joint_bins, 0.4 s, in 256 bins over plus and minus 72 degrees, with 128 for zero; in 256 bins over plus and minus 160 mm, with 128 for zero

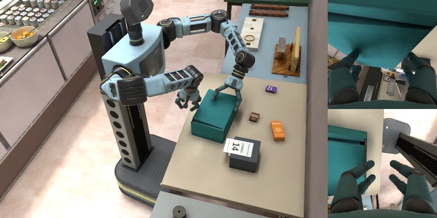R joints 130 32 -122 122 -47 61 56, 317 -53 940, -23 17 -96, -96 -23 18, 32, tips 19 -24 131, 19 24 131, -19 24 131, -19 -24 131. L joints 91 44 -98 96 -52 60 44, 460 46 911, -17 -65 -74, 97 1 -24, 100, tips 18 58 131, 19 -58 131, -19 -58 131, -19 58 131. Torso joints 626. Base. Camera 800 -978 1937, -40 60 -70, 88 47 -10

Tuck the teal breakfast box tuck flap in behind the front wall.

117 169 125 127 118 119 64 73 128 128 128 128 128 128 128 128 128 128 128 128 129 132 126 137 119 119 129 227 128 128 128 128 128 128 128 128 128 128 128 128 128 128 128 128
